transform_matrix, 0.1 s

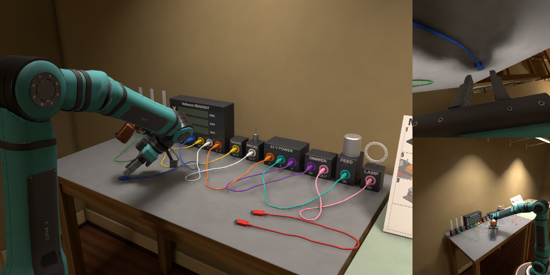R 427 345 37, -65 41 -64, -53 -85 0, 34. Camera 23 -783 561, 50 80 -34, 84 -54 -3
matrix: 0.540 -0.534 -0.650 0.427 -0.341 -0.845 0.411 0.345 -0.769 0.000 -0.639 0.037; gripper: 0.034

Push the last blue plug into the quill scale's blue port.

matrix: 0.540 -0.532 -0.652 0.423 -0.344 -0.847 0.406 0.347 -0.768 0.005 -0.640 0.019
